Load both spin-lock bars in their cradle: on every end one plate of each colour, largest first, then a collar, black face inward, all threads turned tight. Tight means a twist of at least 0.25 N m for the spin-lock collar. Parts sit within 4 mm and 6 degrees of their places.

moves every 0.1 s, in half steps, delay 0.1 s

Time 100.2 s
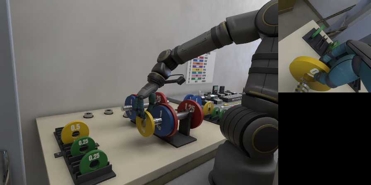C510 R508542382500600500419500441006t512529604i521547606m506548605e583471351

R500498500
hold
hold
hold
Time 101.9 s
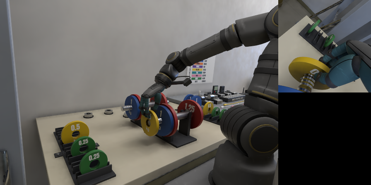C510 R513542386497600498413496451006t512529604i521547606m506549606e589473350

hold
hold
hold
R499500502t503516494i497491496m499492496
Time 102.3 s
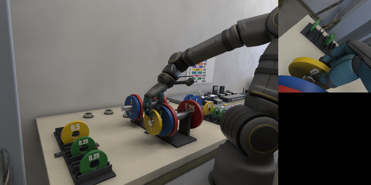C510 R515542387497600498413496451006t512529604i521547606m506549606e590473350

Rt501506499i499497499m500497499
Rt500499500i500501500m500501500
Rt500499500i501501500m500502500
R502498501t500499500i500502500m500502500
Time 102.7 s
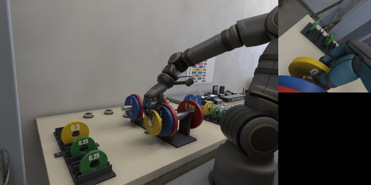C510 R515542387497600498413496451010t512527605i521549606m506550606e589472350

Rt500498500i500502500m500503500
Rt500496500i500506500m500504500
Ri500505500
Rt500499500i499503500
hold
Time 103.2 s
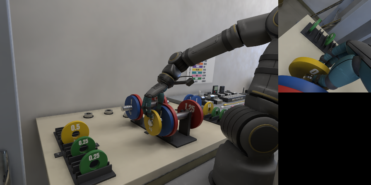C510 R515542387497600498413496451017t512524605i521553606m506554606e590473350

R499494502t501501500
R497472500
R496450499501506498500t500499500i500502500m500501500
R489452492505526489500t500498500m500502500
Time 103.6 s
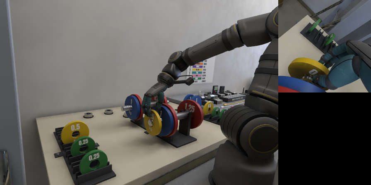C510 R515539387497600498413496451017t513525605i520554606m506555606e591473349

R481472486511550478500
R472492480517566470500t500496500i500503500m500503500
R470504481519574467500t500499500i500501500m500501500
R473512483522576466500t500496500i500504500m500503500
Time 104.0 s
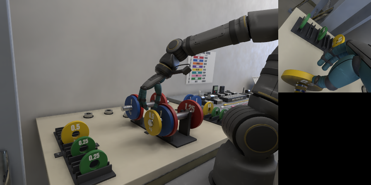C510 R512535385509600504404509475021t512522605i520556606m506557606e592473344

R478520489522576466500t500499500i500501500m500501500
R486530495522576466500t500497500i500503500m500503500
R493536500521576468500t500499500i500501500m500501500
R498538503519574470500t500498500i500502500m500502500
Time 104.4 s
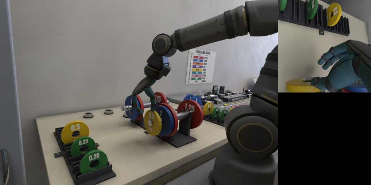C510 R509539382536593507410533529027t512520605i520559606m506559606e582471338

R501538508518566471500
R509538511511544481500
R518536516506522492500
R528524520
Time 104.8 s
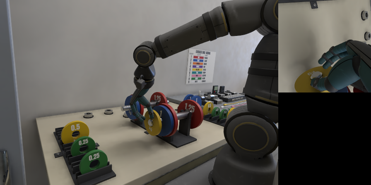C510 R510545383551586499433541562030t512518605i520561606m506561606e574470340

R531512525
R535502527
R534500525m499500499
R524500518
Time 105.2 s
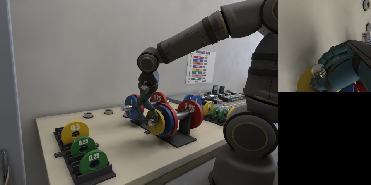C510 R516548387551586499434540563030t513518605i520561606m506561606e576470339

Ri500499499
hold
hold
hold
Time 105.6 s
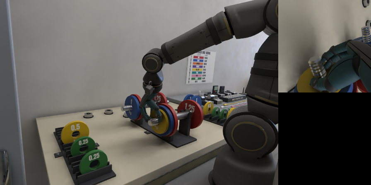C510 R518548389551586499434540563030t514518605i520561605m505561605e577470339

R486476492i500498500
R465456484t499503499i499500500m500498500
R425454478502504511500t500505499i500498500
R389470476504510522500t501512497i499495499m500495499
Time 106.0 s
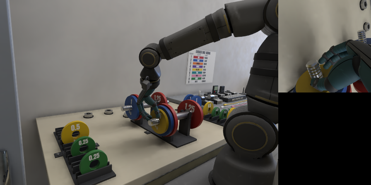C510 R512542386550587499433539564027t513520604i520561605m505559605e575470339

R361486481504516532500t501517496i499492499m500493498
R347494483505518538500t500498501i500499501m500499501
R342498482505518541500t499495502i501501501m500501501
R342500482505516541500t500501500i500498500m500498500
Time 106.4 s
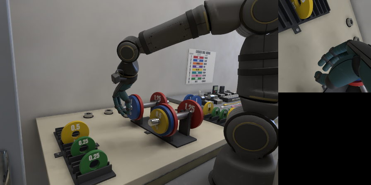C510 R485541383531595498434523572018t513526604i520557606m505556605e563470346

R342504482505516541500t500497501i500498500m500499500
R348510484506518539500i500498500
R372514486506516536500m500501501
R399512489505512528500
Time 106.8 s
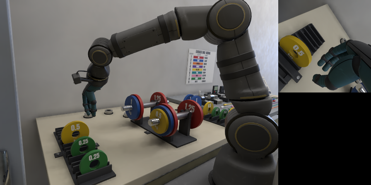C510 R457542380508600499439506579018t513524604i520555605m505555605e547474352

R440508494503506520500
hold
hold
hold
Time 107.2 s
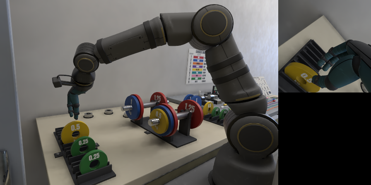C510 R449543379500600500441500581019t513524605i520555605m505555605e543477352

R500498503500500500500
hold
R500510503
R502528501
R502546501
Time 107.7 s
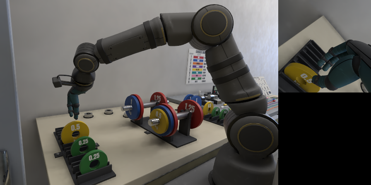C510 R449544379500600500441500581019t513524605i520555605m505556605e542477352

R502552501
R500544503
R500526503
hold
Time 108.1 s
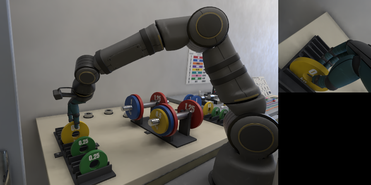C510 R449552379500600500441500581019t513524605i520555605m505556605e540478353

hold
Rt500505500i500495500m500495500
R502498501
Rt500505500i500494500m500494500
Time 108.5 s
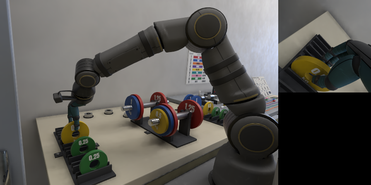C510 R449553379500600500441500581016t513525605i520554606m505554606e540478353

Rt500505500i500494500m500494500
Rt500505500i500494500m500494500
Rt500505499i500497499m500498499
Rt501513495i499495497m500495496
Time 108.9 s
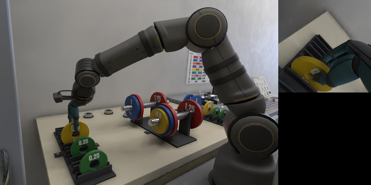C510 R449553379500600500441500581008t513528605i520549606m505549606e540478353

Rt502521491i498492496m500492495
Rt502522491i498490496m499491495
R502498501t502521491i498488496m499489495
hold
hold
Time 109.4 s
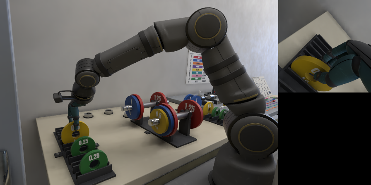C510 R449553379500600500441500581006t513530604i521549606m505549605e540478353

hold
hold
R502496501
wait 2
R502474501
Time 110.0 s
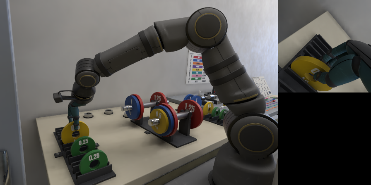C510 R449553379500600500441500581006t513530604i521548606m505549605e540478353

R506450505500498500500
R521438522500488500500
R543442546500474500500
R567456571500458500500
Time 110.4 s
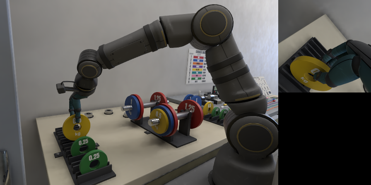C510 R451546381500600500437500578006t513530604i521548606m505549605e543476353

R583468587499448502500
R576482587498442499500
R558488577500438500500
R540494564500434500500
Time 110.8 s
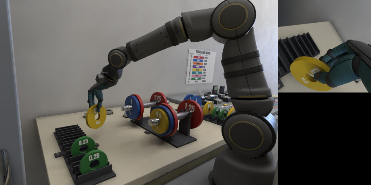C510 R464542395501600499416501554006t513530604i521548606m505549605e556472353

R532494558500432503500
R529496555499430502500
R527496554499428502500t504521491i496489495
R527498554500428500500
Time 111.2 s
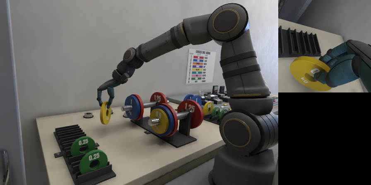C510 R470541405500600500401501515006t513530604i521548606m505549605e558473360

R527498554500428500500
R526498553500428500500
R526500553500430500500e478548575
R525500550500434500500
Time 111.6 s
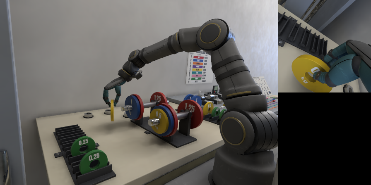C510 R475541415500600500405500470006t515530604i519549606m505548605e556478373

R523500544500442500500
R516498529500462500500t501521491m500491495
R508498513
hold
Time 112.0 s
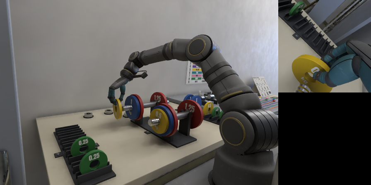C510 R478542422500600500419500441006t515530604i519549605m506548605e552488385

R500496500500500500500
hold
hold
hold
R503496500
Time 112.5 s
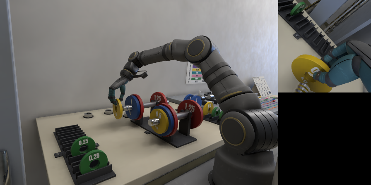C510 R478542422500600500419500441006t515530604i519549605m507548605e552488385

R506496502499494502500
R514498508498484503500
R519498514498482503500t500521491
R519498514499488502500
